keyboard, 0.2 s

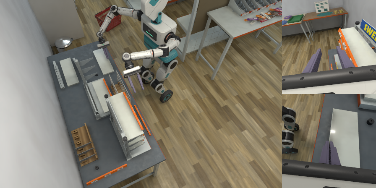R -387 1669 1563, 27 80 -54, -91 2 -42, 3. L -28 1227 827, 36 47 -81, -91 0 -41, 54. Base. Camera 1709, -1 84 54, 100 1 0

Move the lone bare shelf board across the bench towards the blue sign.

R> f5 x3
